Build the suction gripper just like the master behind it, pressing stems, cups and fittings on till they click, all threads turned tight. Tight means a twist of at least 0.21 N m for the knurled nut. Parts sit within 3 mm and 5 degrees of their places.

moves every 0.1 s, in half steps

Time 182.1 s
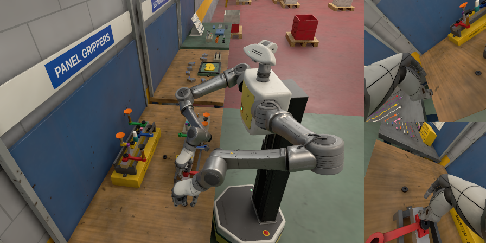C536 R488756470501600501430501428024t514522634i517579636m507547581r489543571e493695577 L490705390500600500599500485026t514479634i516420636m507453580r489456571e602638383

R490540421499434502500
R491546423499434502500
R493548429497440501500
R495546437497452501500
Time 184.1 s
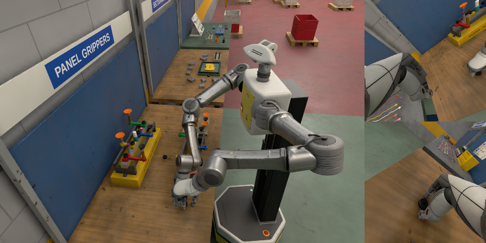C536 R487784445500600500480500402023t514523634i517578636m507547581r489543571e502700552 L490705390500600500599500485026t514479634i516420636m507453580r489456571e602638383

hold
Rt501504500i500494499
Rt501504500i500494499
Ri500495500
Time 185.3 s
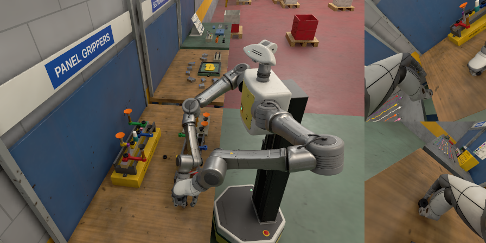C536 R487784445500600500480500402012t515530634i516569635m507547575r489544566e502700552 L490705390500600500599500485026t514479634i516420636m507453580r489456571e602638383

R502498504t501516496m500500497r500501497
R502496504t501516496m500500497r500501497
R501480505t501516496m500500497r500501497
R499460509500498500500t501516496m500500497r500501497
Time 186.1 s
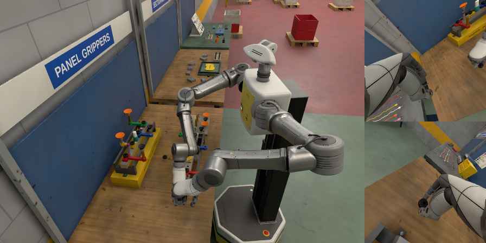C536 R484766452499600500494500400013t515530634i517569635m507548568r489546560e495685558 L490705390500600500599500485026t514479634i516420636m507453580r489456571e602638383

R489420540500478500500t501516496e478418526
R490430533501482498500t501516496
R493446528t501516496
R497460521t501516496
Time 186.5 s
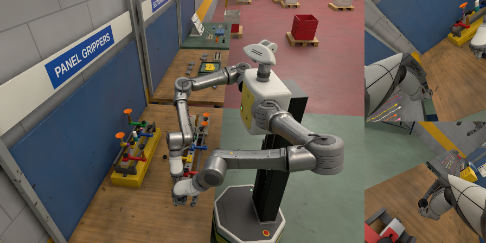C536 R482753458500600500504500400013t515530634i517569635m507548568r489546560e491671564 L490705390500600500599500485026t514479634i516420636m507453580r489456571e602638383

R499476513500498500500t501516496
Rt501516496
Rt501516496
Rt501516496
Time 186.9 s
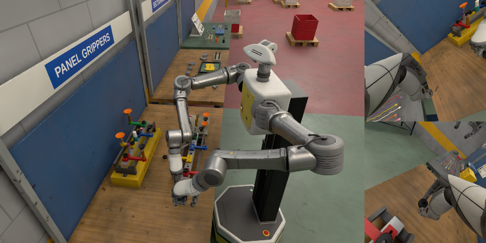C536 R481752459500600500505500400013t515530634i517569635m507548568r489546560e490670566 L490705390500600500599500485026t514479634i516420636m507453580r489456571e602638383

Rt501516496 B499500499
Rt501516496 B493504493
Rt501516496 B481511482
Rt501516496 B467519470
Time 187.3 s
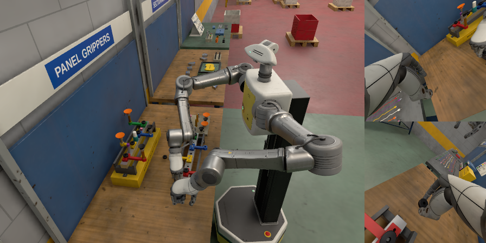C536 R483752461500600500501500400013t515530634i517569635m507548568r489546560e494670567 L489706392501600500598499481026t514479634i516420636m507453580r489456571e602638382

Rt501516496 B457525460
Rt501516496 B451528454
Rt501516496 B449529453
Rt501516496 B452527456
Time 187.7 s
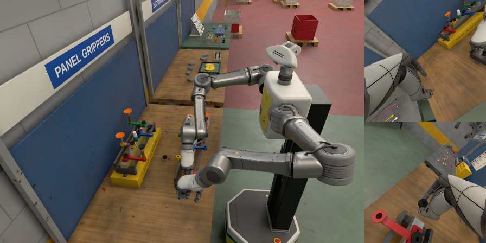C536 R497751466499600500488500401013t515530634i517569635m507548568r489546560e519669570 L495705396500600500595500469026t514479634i516420636m507453580r489456571e603638373

Rt501516496 B460524462
Rt501516496 B472517472
Rt501516496 B485509485
Rt501516496
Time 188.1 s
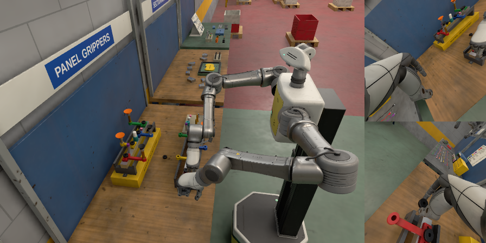C536 R503752468500600500481500402013t515530634i517569635m507548568r489546560e536670571 L495705399500600500593500462026t514479634i516420636m507453580r489456571e601638367

Rt501516496
Rt501516496
Rt501516496
Rt501516496
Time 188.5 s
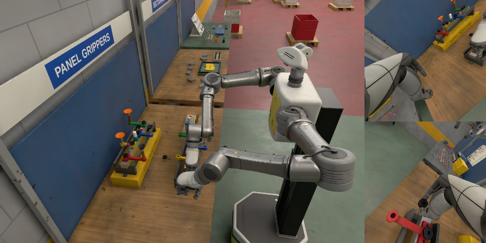C536 R502752469500600500481500402013t515530634i517569635m507548568r489546560e536670571 L494705400500600500593500462026t514479634i516420636m507453580r489456571e602638367

Rt501516496
Rt501516496
Rt501516496
Rt501516496
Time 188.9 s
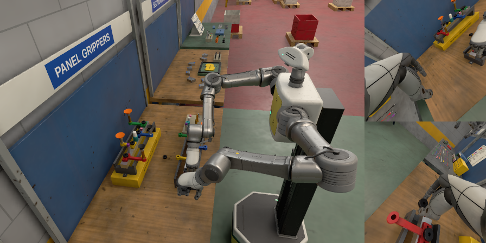C536 R502752468500600500481500402013t515530634i517569635m507548568r489546560e536670571 L495705399500600500593500462026t514479634i516420636m507453580r489456571e602638367

Rt501516496
R504496505t501516496
R501494522500496500500t501516496
R496490546500490500500t501516496
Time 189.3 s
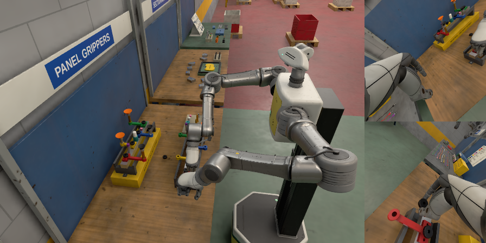C536 R502751471500600500483500401013t515530634i517569635m507548568r489546560e536669572 L495705399500600500593500462026t514479634i516420636m507453580r489456571e602638367

R491488571500476500500t501516496
R489488586500460500500t501516496
R487492594500448500500t501516496
R489494595501440498500t501516496
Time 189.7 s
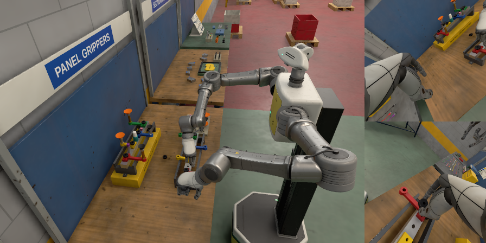C536 R499750489499600500513500401013t515530634i517569635m507548568r489546560e536673584 L495705400500600500593500462026t514479634i516420636m507453580r489456571e602638367

R489498595501440498500t501516496
R489502591501444498500t501516496
R490512582501454498500t501516496e503522502
R493522568501466498500t502516496
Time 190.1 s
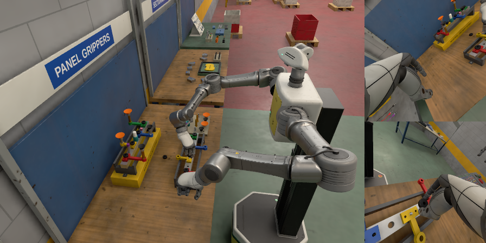C536 R496751507499600499547500412013t515530634i517569635m507548568r489546560e538680590 L495705399500600500593500462026t514479634i516420636m507453580r489456571e602638367

R496530546501482498500t502516496
R499532525t502516496
R501520510t502516496
Rt502516496
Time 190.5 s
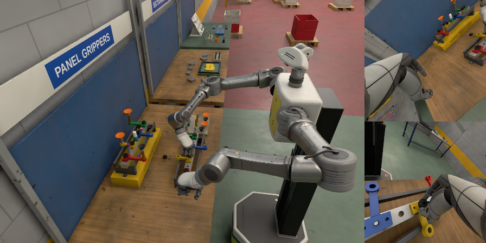C536 R495757511500600499552499414013t515530634i517569635m507548568r489546560e539684591 L495705400500600500593500462026t514479634i516420636m507453580r489456571e602638367

R503496502502500501500t502516496
R503496502t502516496
Rt502516496
Rt502516496
Rt502516496
Rt502516496
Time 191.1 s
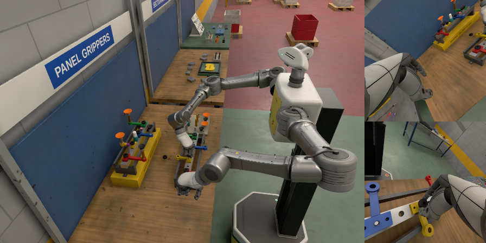C536 R495757511500600500552500414013t515530634i517569635m507548568r489546560e539684590 L495705399500600500593500462026t514479634i516420636m507453580r489456571e602638367

Rt502516496
Rt502516496
R504502500499500502500t502516496
R504506500496500502500t502516496
R504508500t502516496
R502508501499500502500t502516496
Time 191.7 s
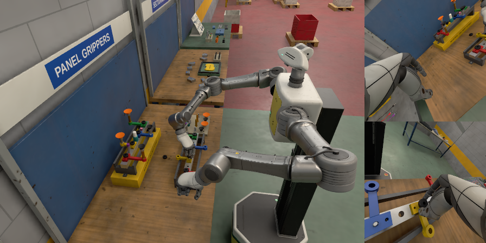C536 R495758511499600499552499414013t515530634i517569635m507548568r489546560e539685591 L495705399500600500593500462026t514479634i516420636m507453580r489456571e602638367

R502508501t502516496
Rt502516496
R503500502t502516496
Rt502516496
Rt502516496
Rt502516496
Rt502516496
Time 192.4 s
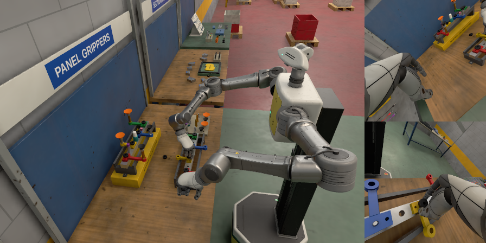C536 R495759511499600499552500415013t515529634i517569635m507548568r489546560e539686591 L495705399500600500593500462026t514479634i516420636m507453580r489456571e602638367

R503500502500532500500t502516496
R501502503500574500500t502516496e511476564
R502500504497588501500t502516495e509454568
R502500504497578501500e505438544
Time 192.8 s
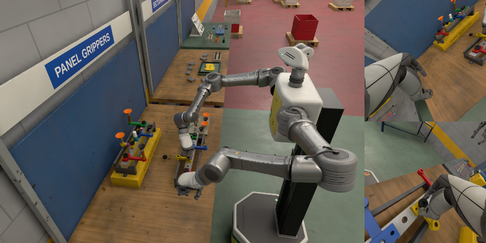C536 R495759511498600500514500401013t515530634i517569635m507548568r489546560e541680601 L495705400500600500593500462026t514479634i516420636m507453580r489456571e602638367

R502500504497568501500
R503500502498564499500e504468521
R506500501497562498500e514534531
R506500501496562500500
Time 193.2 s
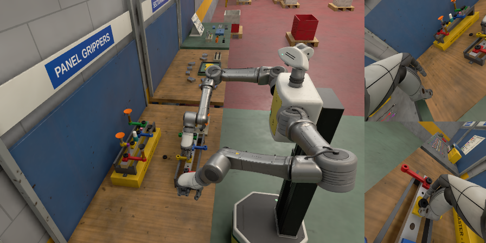C536 R495760511499600500468500405013t515529634i517569635m507548568r489546560e542675607 L495705399500600500593500462026t514479634i516420636m507453580r489456571e602638367

R506500501497566501500
R506500501499580502500
R504500500497596501500t502514497i502486496
R504498500496578502500t501506499i501493498
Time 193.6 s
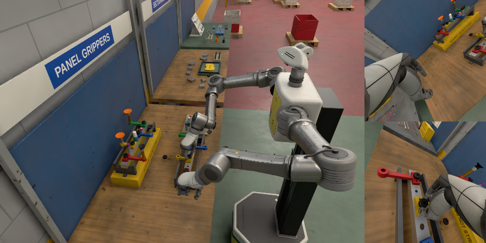C536 R495760511500600499423499437013t515530634i517570635m507548568r489546560e548695610 L495705400500600500593500462026t514479634i516420636m507453580r489456571e602638367

R505498499499538502500t500499500i499500500
Ri500501500
Rt500499500
Rt500499500i501500500
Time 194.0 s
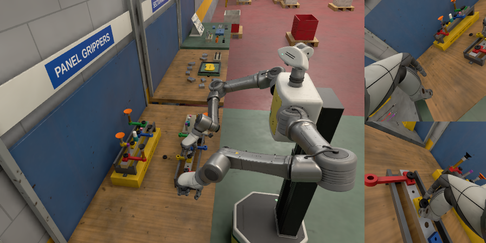C536 R495760511499600499413498450016t515528634i517572636m507548568r489546560e549700608 L495705399500600500593500462026t514479634i516420636m507453580r489456571e602638367

Rt500498500i501501500
Rt499497500i500503500
hold
Rt500499500i499503500m500499504r500499503
Rm500499506r500498506
R507498508m499500507r500498508
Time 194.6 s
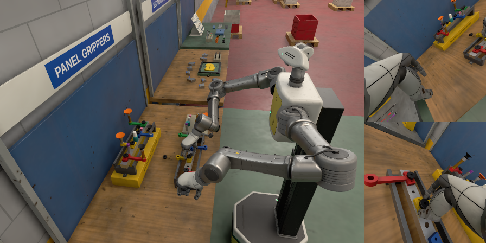C536 R495760511499600499413498450020t514525634i517576636m507547571r489545563e549700608 L495705399500600500593500462026t514479634i516420636m507453580r489456571e602638367

R512500516501500498500t500499500m499500507r500498507
R511500529501490498500m500500506r500499505
R508500542501476498500m500500502
R511498548500466500500m500500502
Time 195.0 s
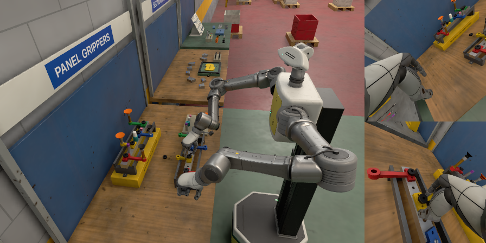C536 R497760516499600500417499444024t514525634i516582636m507547578r489543570e550698613 L495705399500600500593500462026t514479634i516420636m507453580r489456571e602638367

R520498542500462500500i500493499
R528498523500462500500i501491498
R535498499500462500500i501491498
R531498479500462500500i502493499e483458493
